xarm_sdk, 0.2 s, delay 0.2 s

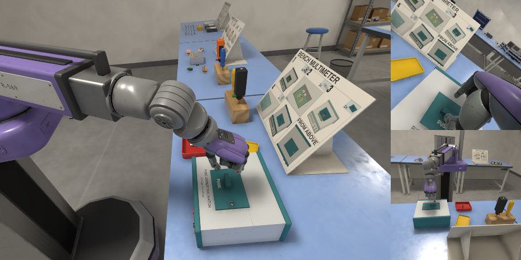R 611 -274 146, -1 9 -100, 98 -17 -3, 16, tips 15 23 122, 15 76 123, 7 33 79, -9 30 73, -17 31 64. Camera 485 -587 517, 13 78 -61, 97 -22 -7
arm.set_servo_cartesian([611.0, -274.4, 146.1, -178.5, -4.7, 79.8])
arm.set_gripper_position(146)
arm.move_thumb(15.1, 23.4, 121.9)
arm.move_index(14.8, 76.2, 123.3)
arm.move_middle(6.7, 32.7, 79.4)
arm.move_ring(-8.5, 29.8, 72.7)
arm.move_little(-17.4, 30.9, 63.6)

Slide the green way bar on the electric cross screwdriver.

arm.set_servo_cartesian([659.7, -187.9, 156.9, -182.3, -14.4, 80.4])
arm.set_gripper_position(393)
arm.move_thumb(15.1, 4.2, 121.9)
arm.move_index(14.8, 93.4, 121.0)
arm.move_middle(5.8, 35.8, 87.0)
arm.move_ring(-8.4, 31.2, 76.9)
arm.move_little(-17.7, 32.4, 67.3)
